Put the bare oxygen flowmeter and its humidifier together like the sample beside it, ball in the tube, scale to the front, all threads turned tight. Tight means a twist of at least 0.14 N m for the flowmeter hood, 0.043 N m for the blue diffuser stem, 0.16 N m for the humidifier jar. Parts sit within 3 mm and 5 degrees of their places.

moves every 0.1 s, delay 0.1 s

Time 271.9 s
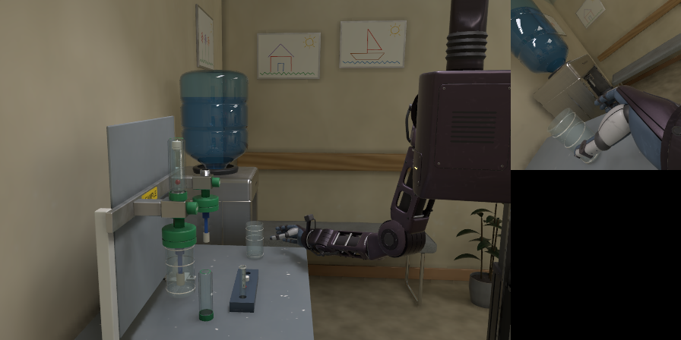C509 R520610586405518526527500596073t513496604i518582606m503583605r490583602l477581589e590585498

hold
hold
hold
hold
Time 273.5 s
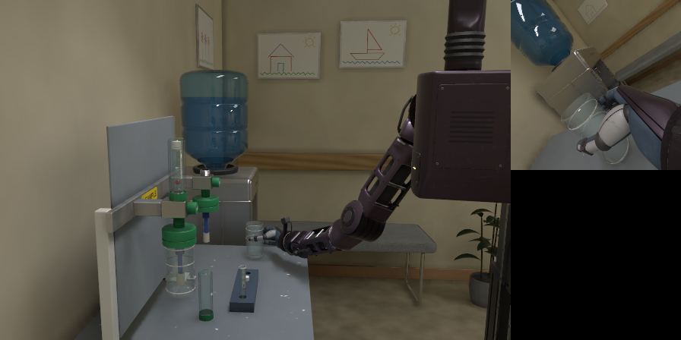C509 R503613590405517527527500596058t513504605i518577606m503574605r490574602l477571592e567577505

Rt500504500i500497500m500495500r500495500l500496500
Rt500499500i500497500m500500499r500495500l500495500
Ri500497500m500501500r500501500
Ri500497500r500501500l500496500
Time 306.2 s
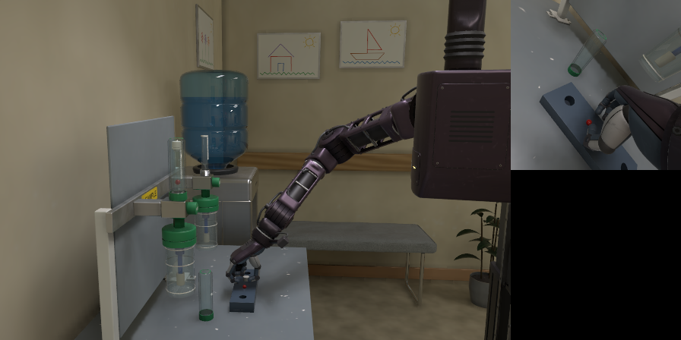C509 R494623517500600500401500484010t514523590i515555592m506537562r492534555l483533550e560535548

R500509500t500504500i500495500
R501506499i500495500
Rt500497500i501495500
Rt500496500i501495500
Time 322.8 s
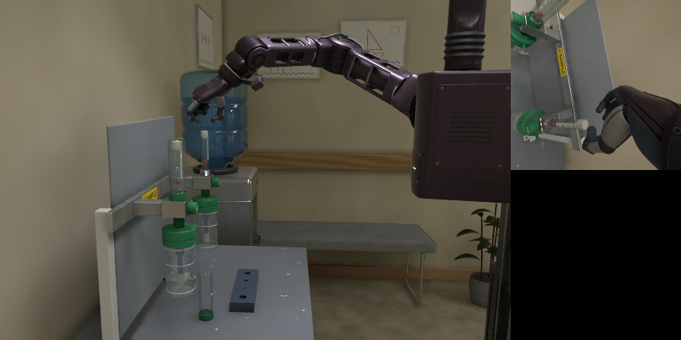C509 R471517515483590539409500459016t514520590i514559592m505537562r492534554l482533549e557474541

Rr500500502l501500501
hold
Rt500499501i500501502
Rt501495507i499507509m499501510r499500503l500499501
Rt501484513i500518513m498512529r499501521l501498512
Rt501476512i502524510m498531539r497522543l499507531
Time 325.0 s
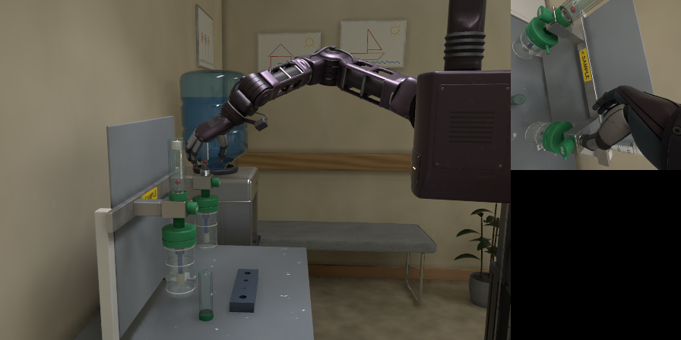C509 R473545504483591539409500459044t513512604i517568605m504568605r490567602l476569592e549484540

R504558476t500501500i500499500m500499500e478533490
R503558476t500506500i500496500m500497500e478536487
R503556477t500498500i501500500m500499500e480538486
R503557477m500499500e481542484
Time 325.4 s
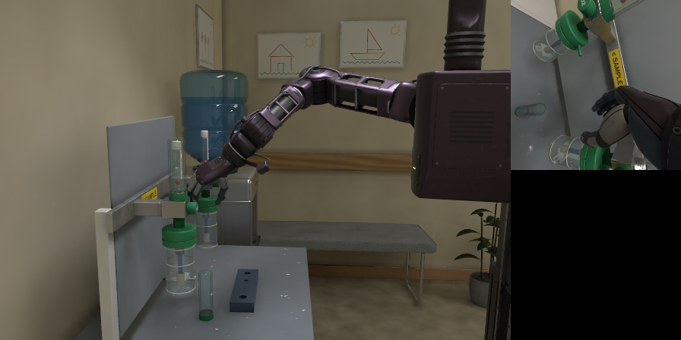C509 R474568495483591538409500459037t513516605i517565605m504566605r490567602l476569592e540498535

R502558478i500501500e483544483
R502556479
R501551482
R501541487e494531486
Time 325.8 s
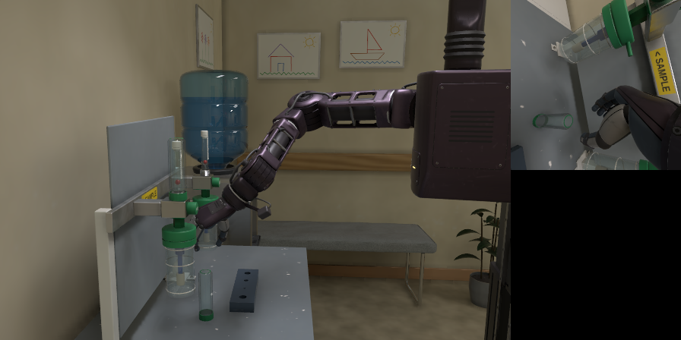C509 R475590487483591538409500459040t513513604i518566605m504566605r490567602l476569592e535515528

R500528492e496520489
R500515496e498510494
hold
R501501499
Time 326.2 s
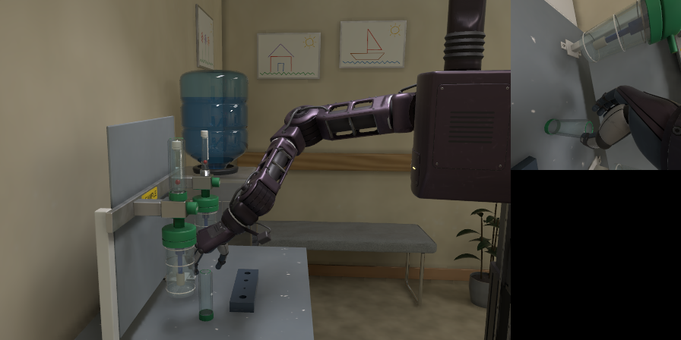C509 R474598485483591538409500459040t513513604i517566605m504566605r490567602l476569592e534520525

hold
hold
R500503501
R499509503500501501500
R498517507
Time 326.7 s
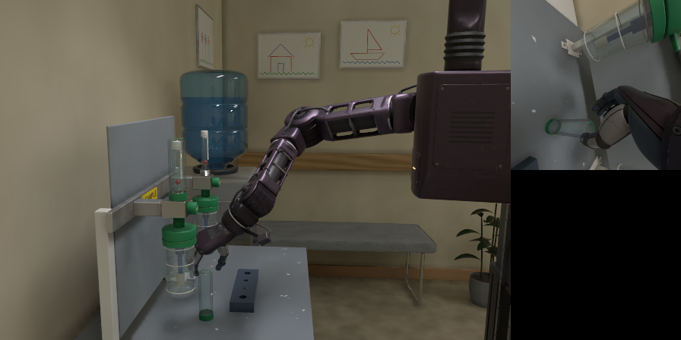C509 R474600486483591538409500459040t513513604i517566605m504566605r490567602l476569592e534521525

R497521509t500505500i500495500m500495500r500495500l500495500
R497519508
R498514505t500505500i500495500m500495500r500495500l500495500
R499507502t500504500i500495500m500495500r500494500l500495500
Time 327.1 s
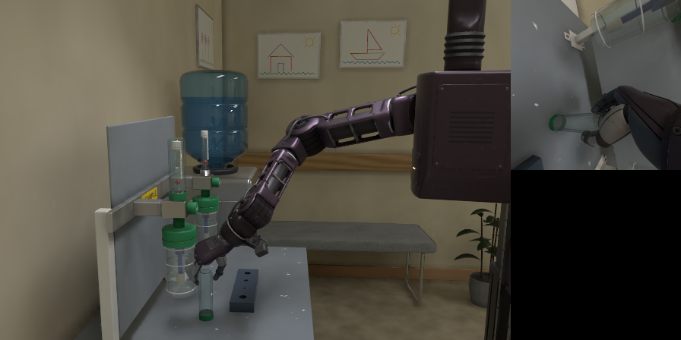C509 R473607489483591538408499460031t513517605i517561605m504561605r490562602l476564592e535527525

Rt500504500i500495500m500495500r500494500l501495500
Rt500499500i500499500m500495500r500494500l501495500
Rt500502500i500498500m500499500r500495500l500494500
Rt501509498i500496499m500499499
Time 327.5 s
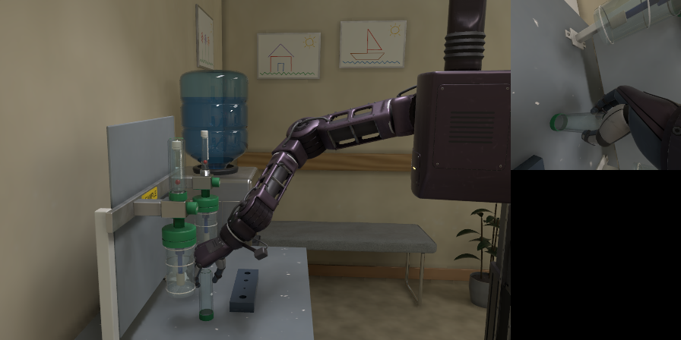C509 R473608489482591538408499460029t512517605i517559606m504558606r490555602l477558592e535528525

Rt501516496i500493498
Rt501517496i500492498m500497499
R500498499i500490498m500495499r500499500
R500493498t501514497m500494498
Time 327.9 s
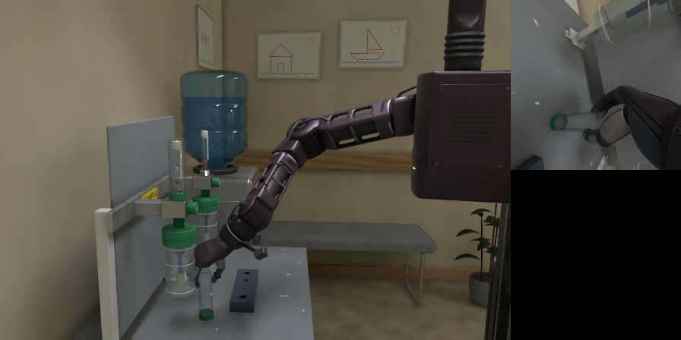C509 R473608489482591538408499460026t512520604i518560606m503559606r490553602l476555592e535527525

R500485498
R501471497e497477504
R501458497501499500500e497467506
R500447495e499460508
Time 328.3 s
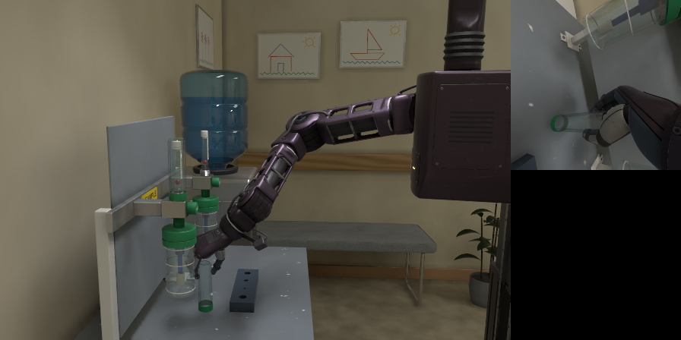C509 R472598489482591538409499459026t512520604i518559606m503558605r490553602l476555592e535520527

R500441494500498500500e501458508
R500438494
R500436495500498500500
R501438497e508455504
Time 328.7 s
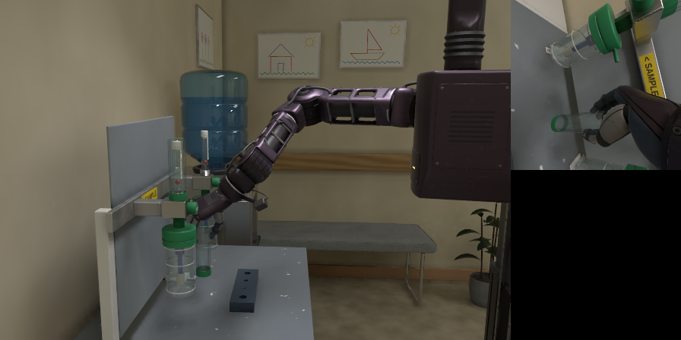C509 R472574487481591538410499457026t512520604i518559606m503558605r490553602l476555592e536503530

R500437499500498499500e510453502
R500437500500498499500
R499437502500498500500
R500438505501498500500
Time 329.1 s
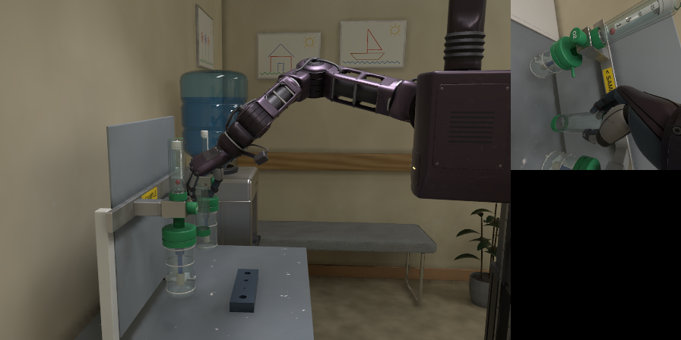C509 R472550488480591537411499455026t512520604i518559606m503558605r490553602l476555592e541486532

R500438507501497500500e519467504
R499438509500497500500e520469504
R499439512500497500500t503514497e520474505
R499439516500497500500e519479506
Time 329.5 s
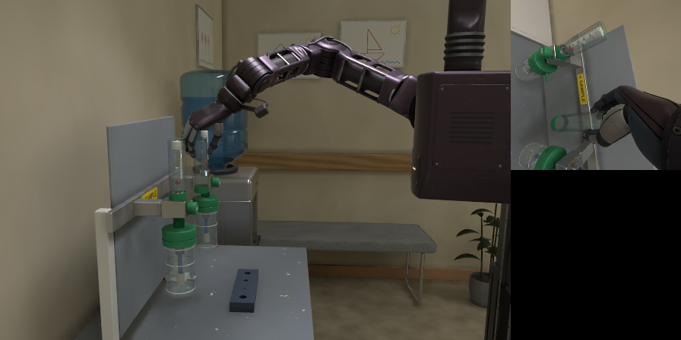C509 R471526492479591537413499451026t513520604i518559606m503558605r490553602l476555592e549474533

R500441520500497500500e518483507
R500443524500497500500
R500445528500497500500
R499451533501496500500t500515496i499490497m500496499
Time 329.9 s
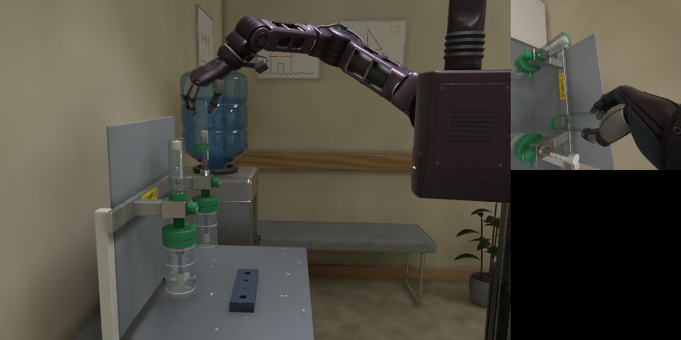C509 R471503502477591535415499447026t514520604i518559606m503558605r490553602l476555592e555469536

R499461536501497500500
R499479533501497500500
R500495526
R500508515500499500500
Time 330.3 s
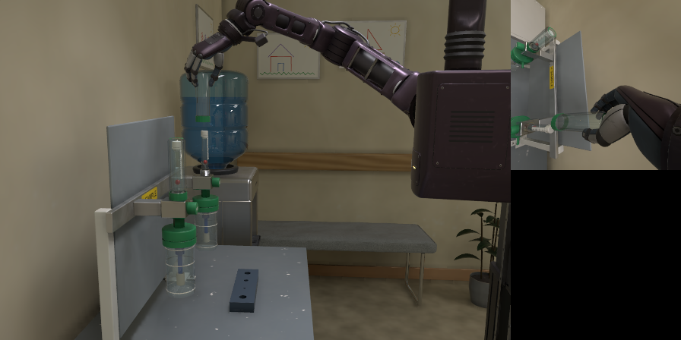C509 R471493515476591535417500444026t513520604i518559605m503558605r490553602l476555592e558470539

R501511506e504504506
R501509500
R501503498
hold
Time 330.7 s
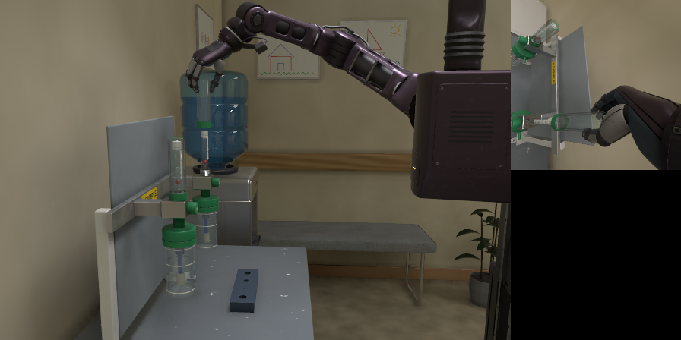C509 R471497517476591535417499444026t513520604i518559605m503558605r490553602l476555592e559471541

hold
hold
R501504499500500499500
R501509499499500499500
R501519499499500499500
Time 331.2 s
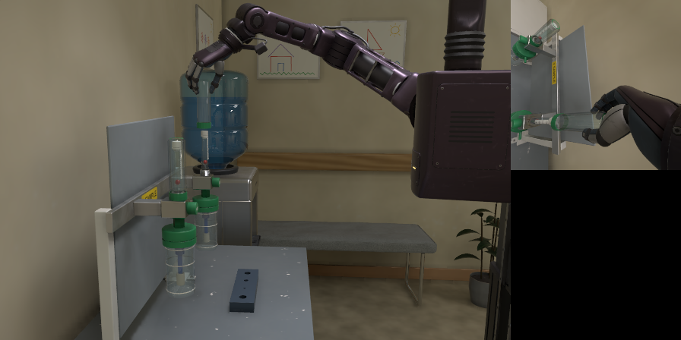C509 R471498517477591534417500444026t513520604i518559605m503558605r490553602l476555592e559472541

R500526499
R500534498
R501538498t500514497e501513508
R501536498e501511507
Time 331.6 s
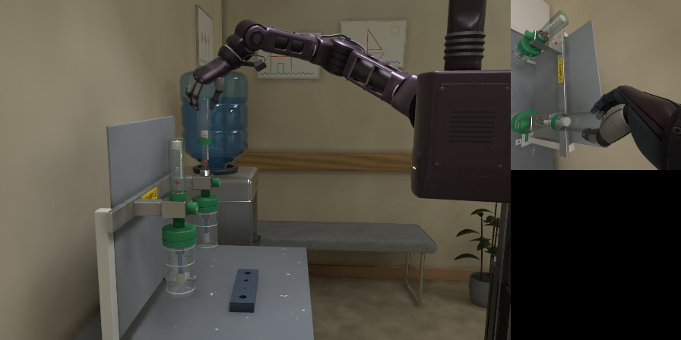C509 R471511517477591534417500444026t513520604i518559605m503558605r490553602l476555592e559477544

R501530499
R501524499
R501520499
R501514498
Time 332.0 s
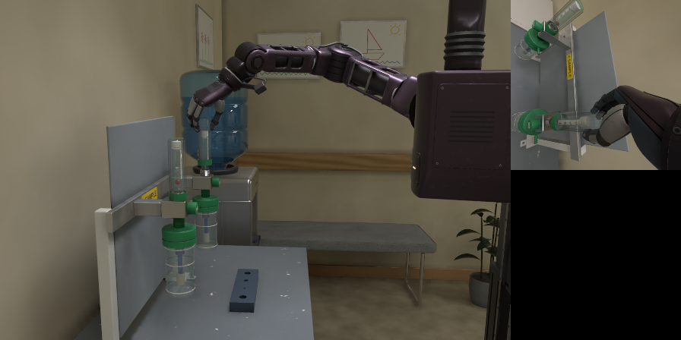C509 R471522517477591534417500444026t512520605i518559605m503558605r490553602l476555592e559481546

R501510498
R501507498
R501505499
R501503498
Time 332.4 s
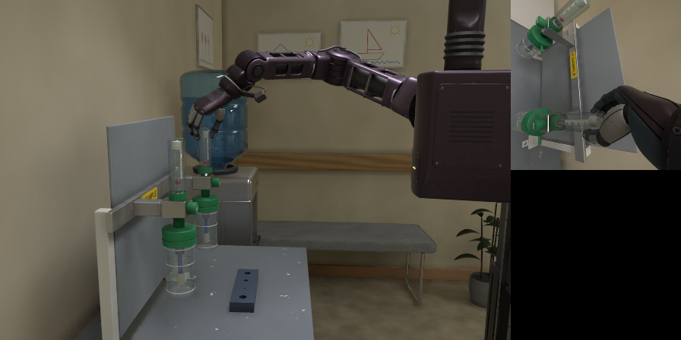C509 R471525517477591534417500444026t512520605i518559605m503558605r490553602l476555592e558482547

hold
hold
R500500499500505500500
R500500499500513500500
R499500498500528499500e490485484
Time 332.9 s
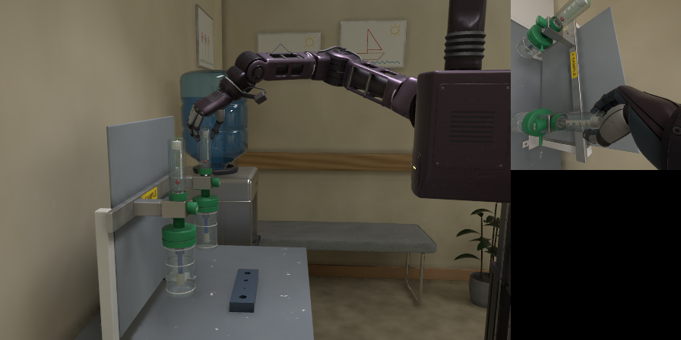C509 R471526517478591534415500447026t512520605i518559605m503558605r490553602l476555592e558481546

R498500498500541499500
R497500498501549500500
R497501498501551501500e472482458
R497501499500551500500e472477447
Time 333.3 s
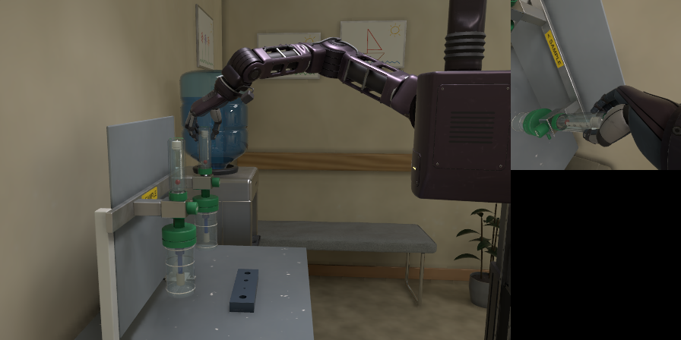C509 R471526517500591541400501500026t511520605i518559605m503558605r490553602l476555592e549474533

R497500500500550500500t503515496m501495499e473478440
R498500501500546500500e475490445
R499500501501539500500e479498450
R499500500500528500500e485500460
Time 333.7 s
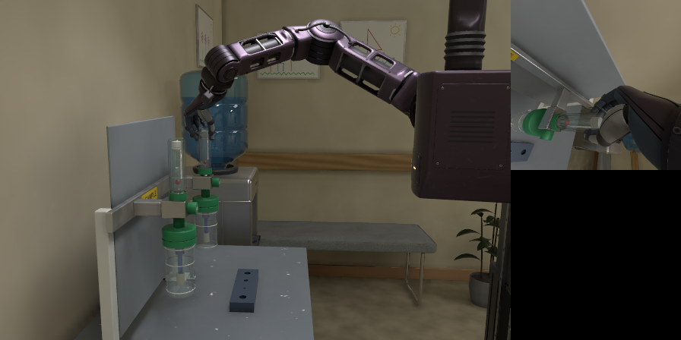C509 R470526517525591532420501560026t512519604i518559605m504558605r490553602l476555592e539469512

R500500499500517501500
Re496499487
hold
hold
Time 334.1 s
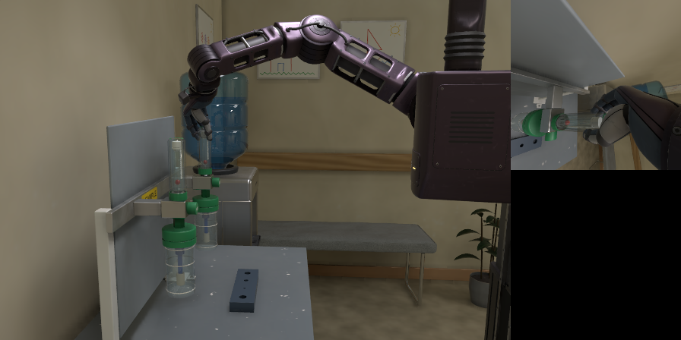C509 R470526517530592526435500576026t512519604i518559605m504558605r490553602l476555592e537469505

hold
R500500498501497499500t502508498i500495499m500498499
R500499498502491498500t500501500i500500501m500499500
R502500500502475498500t500498500i500502500m500502500r500502500l500502500
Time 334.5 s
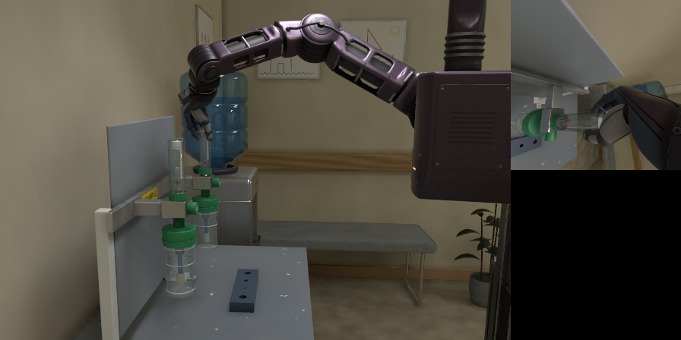C509 R470526517531591528433500574027t512519604i518559605m504558605r490553602l476555592e537468505

R504500502501460499500t500496500i500504500m500504500r500505500l500505500e525486542
R506500508500449500500t500496500i500505500m500505500r500506500l500506500e533497566
R503499512499446500500i500503500r500504500l500504500e533518577
R491498512499452501500m500503500r500507500l500507500e523528561
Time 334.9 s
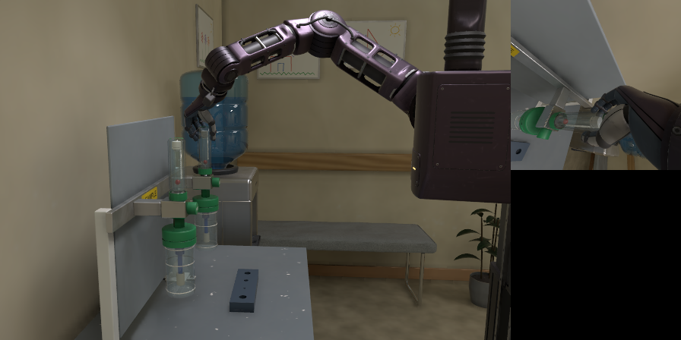C509 R470526519513590541404501529036t512515605i518563606m504562605r490558602l476560592e548468527

R481499506500463501500m500501500r500507500l500506500e509526534
R488499491500479501500t500501500
R501499477500491500500
R504499468t502505500
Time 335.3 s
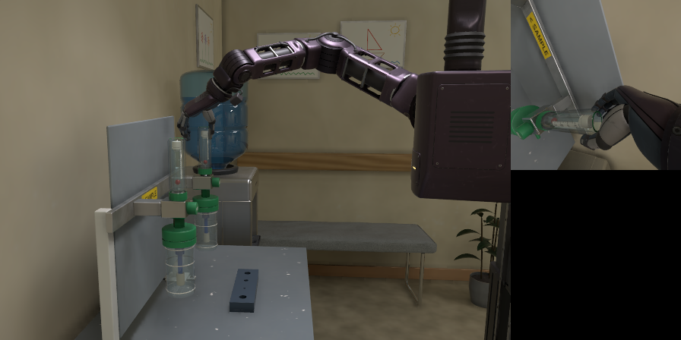C509 R466526520494590542401500485042t509510604i518564605m504564605r490565602l476566592e551474535

R502499465t504507500
R516499467t505510500
R532499475t505513500e513486503
R527499498t501504500
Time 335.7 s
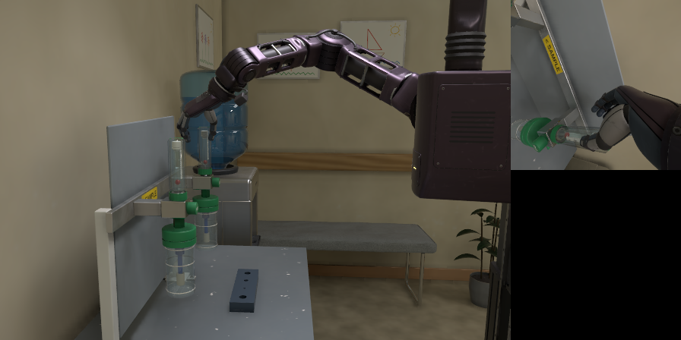C509 R470526508493590542401500484037t513514605i518564605m504564605r490565602l476566592e551470533

R511499519t500499500
R497500530t499497500
R493501534r499497500l500499500
R499501536r499494499
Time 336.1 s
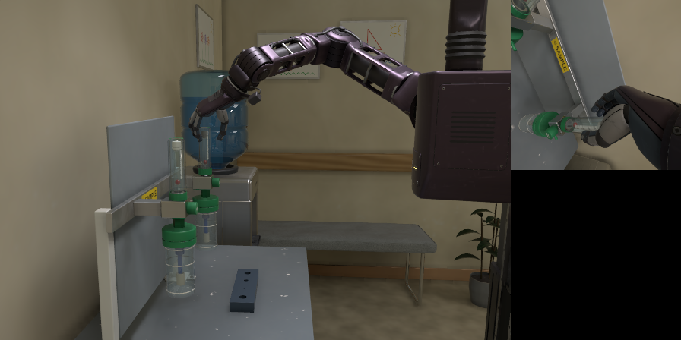C509 R473525514493590542401500484038t513515605i518564605m504567606r490569603l477567592e555472538

R503501533
R497500521e502503504
R485499506i499494500
R476499492r500501500
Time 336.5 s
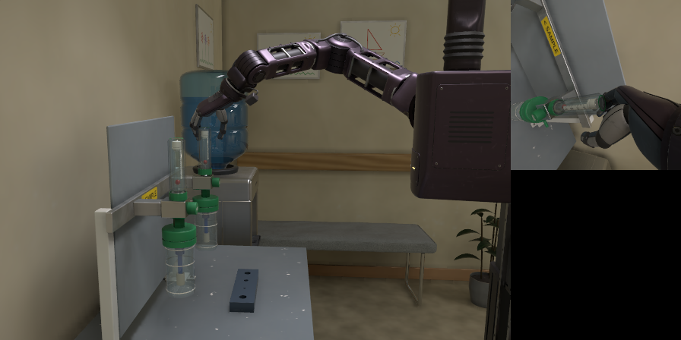C509 R472526525494591542401500485037t513514605i518565605m504564605r490564602l477566592e556473540

R476500486i500499500
R489500480i500501500
R504499476
R506499469t503505500
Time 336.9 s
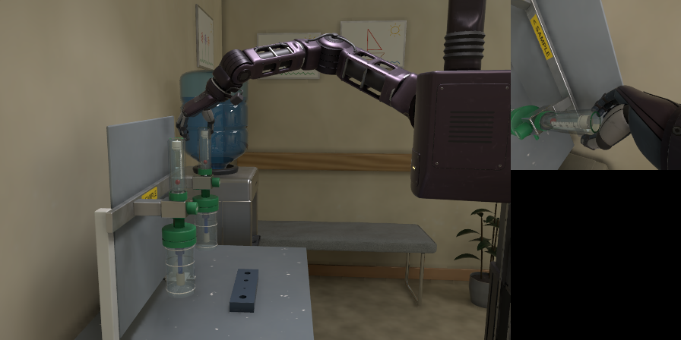C509 R466526521494591542401500485041t509510604i517563605m504564605r490565602l477566592e551474535

R503499465t504506500e493491485
R516499465t506510500
R532499474t506514500
R528499498t501504500
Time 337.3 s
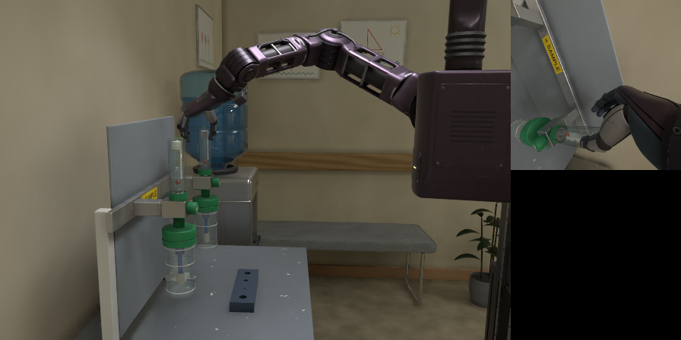C509 R470526508494590542401500485037t513514604i517564605m504564605r490565602l477566592e551470532

R511499520t499499500
R497499531
R493501534t499498500r499497500
R499501535r499494500e511505514
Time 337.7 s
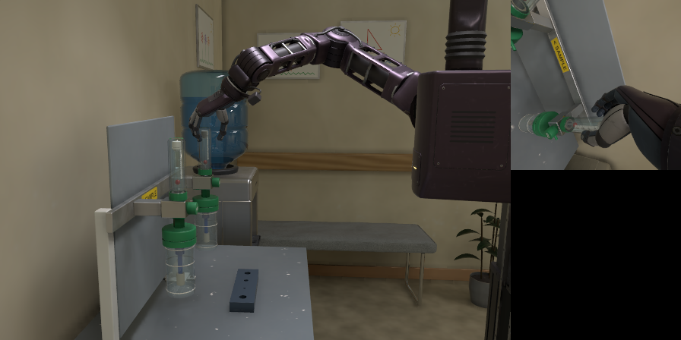C509 R473525514493591542401500484037t513516604i517564605m504568606r490569602l477567592e555472538

R503501533i500499500m499495499e512504513
R497499521
R485499506i500494499m500499500
R476499493m500501500r500501500
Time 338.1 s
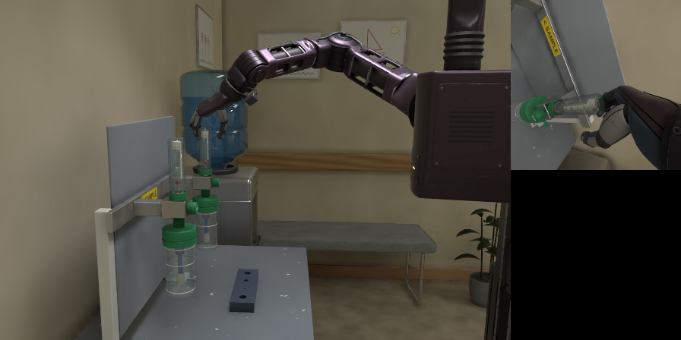C509 R472526525494591542401500485036t513515604i518565606m503563605r490564602l477566592e556473540

R476500485i500499500m500501500
R489500480i500501500
R504499476
R506499469i500501500
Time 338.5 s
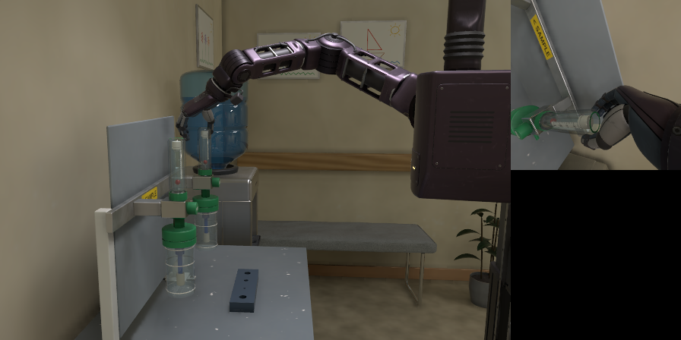C509 R466526521494591542401500485041t508510604i518563605m503564605r490565602l477566592e551474535

R503498464t505506500e493491485
R516499465t506509500e502487491
R532499474t506513500e514485503
R528500499t501504500e517493512
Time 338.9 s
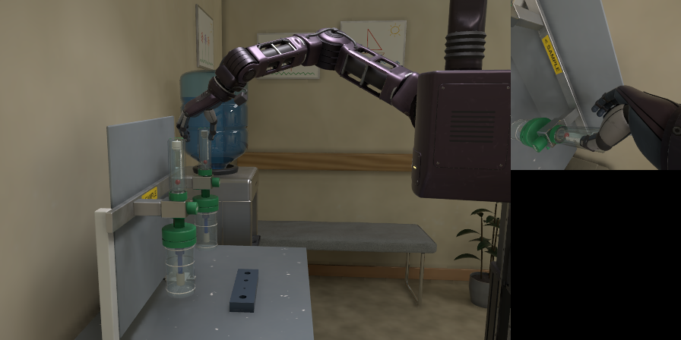C509 R470526508494590542401500485037t513514604i518564605m503564605r490565602l477566592e551469532

R511499520t499499500
R497500531
R493501534r499497500
R499501535r499493500
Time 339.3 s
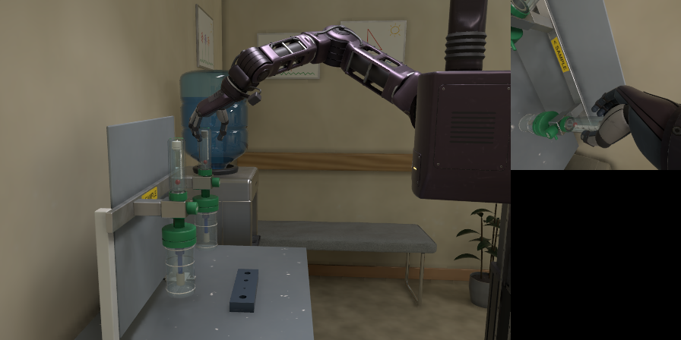C509 R473525514493590542401500484038t513515604i518564605m504568605r490569602l477566592e555471537

R503500532m500495500r500497500
R497499521i499495500r500499500e501512510
R487499507i499494500m500499500
R486500498i500497500
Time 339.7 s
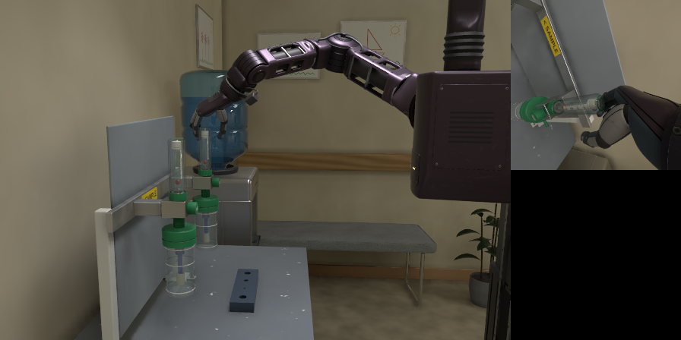C509 R473526525494591542401500485036t513515604i518565605m504563605r490564602l477566592e556475541

R492500496i500499500m500501500
Ri500501500
Ri500501500
hold
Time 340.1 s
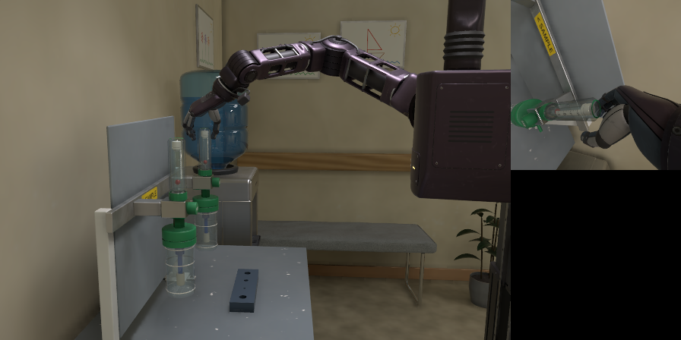C509 R469526524494591542401500485036t513515604i517564605m504564605r490564602l477566592e555475540

hold
hold
R500499498
R500499498
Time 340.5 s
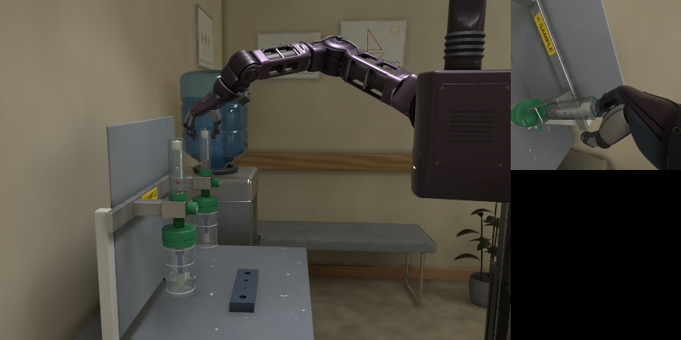C509 R469526524494591542401500485036t513515604i517564605m504564605r490564602l477566592e554475540

hold
hold
R491501493
R484502487
R490502480
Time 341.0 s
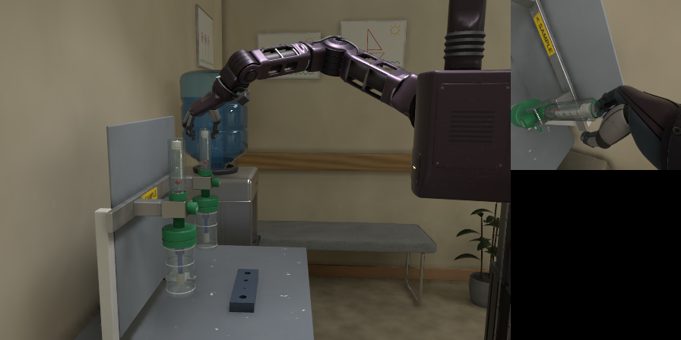C509 R467526523494591542401500485036t513515604i517564605m504564605r490564602l477566592e551476537

R503501474
R505500468
R503499464t505506501
R516499465t507510500e501489492
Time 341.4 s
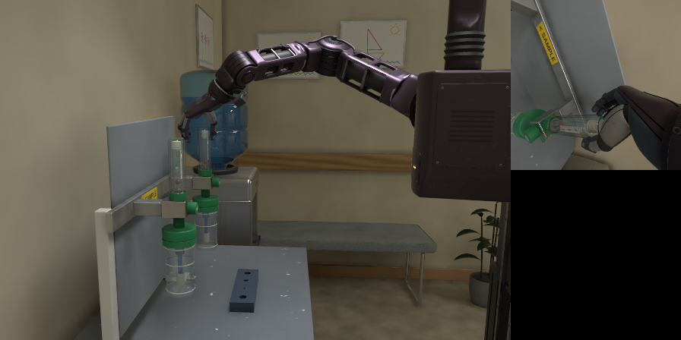C509 R467527515494591542401500485046t508505604i517564605m504564605r490564602l477566592e548475534

R531499474t506514500e513486503
R527499498t502505500e516492511
R511498520t499499500
R497499531
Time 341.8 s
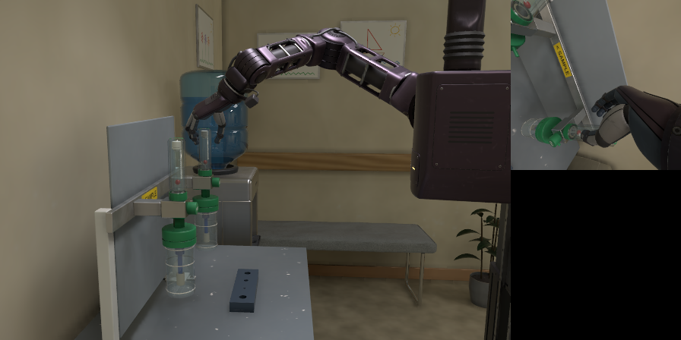C509 R475526508493590542401500485034t514517605i517564605m504564605r490564602l477566592e553472536

R494501534r499498500
R499501535
R503500533m499496500
R496500521i499495500
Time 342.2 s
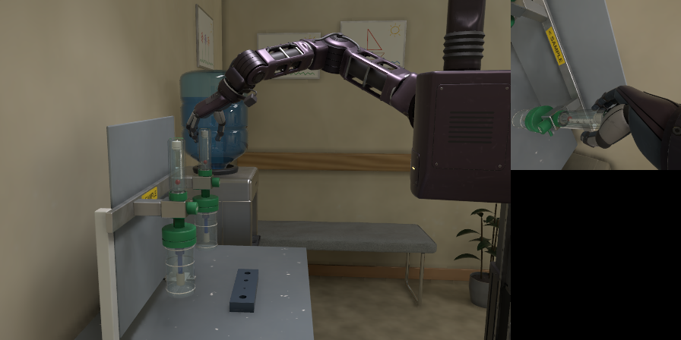C509 R473526520493591542401500484040t513515605i518569606m504565605r489565602l477566592e557475542

R486500506i500495500
R484500491501499500500i500497500
R490500483501498500500i500499500e490497489
R499499481i500501500
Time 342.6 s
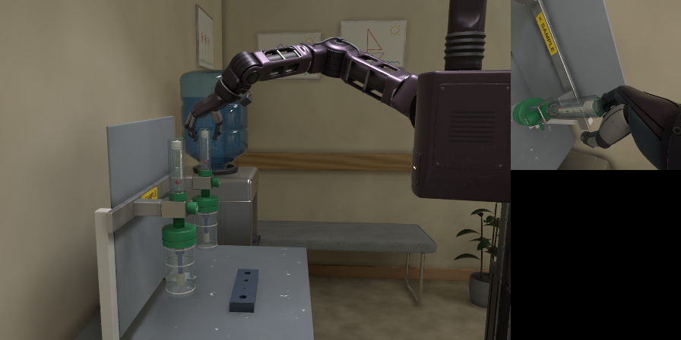C509 R469527523494590542401501484036t513515605i518563605m503564606r489564602l477566592e553476539

R506498483500498501500t500505500i500495500m500494500r500495500l500495500
R508499486
R506500490500499500500t500499500i500494500m500494500r500495500l500495500
Rt501498500i500494500m500494500r500495500l500495500
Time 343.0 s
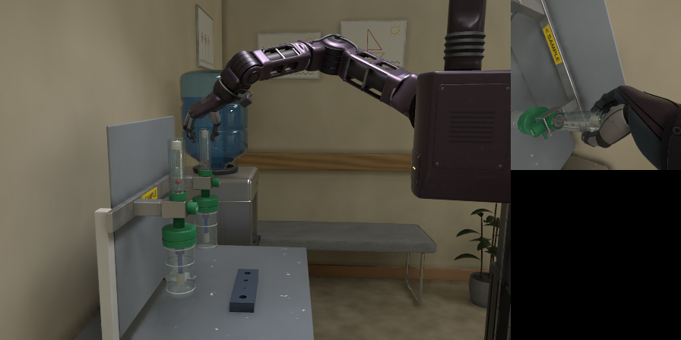C509 R470527517492590542402500482029t512517605i518560606m503559606r489560602l477562592e553474538

Ri500499500m500494500r500495500l500495500
Rt501506499i500497499m500499499r500494500l500493500
R502499498t501515497i500494498m500498498
R502499498500503500500t502522495i500490497m501496497r500497500
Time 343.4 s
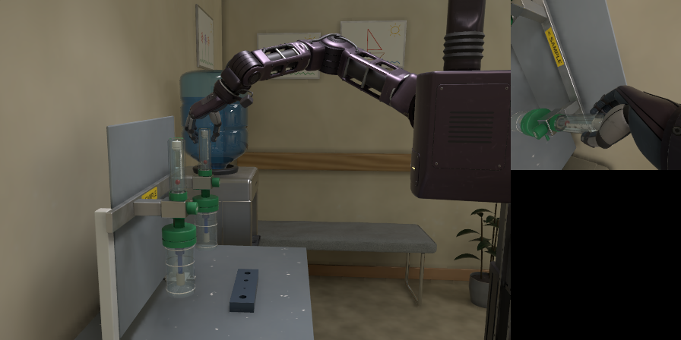C509 R470527516492590542402500482028t513516604i518558605m503556606r489554602l477555592e553474538

R500499498500509500500t501518496m501494497
R499499498500520500500t501513497i499491498m501494498
R498499498500529500500t502516496i499490497m500493498
R498499498500535500500t503514497i499491498m500494498e479492468
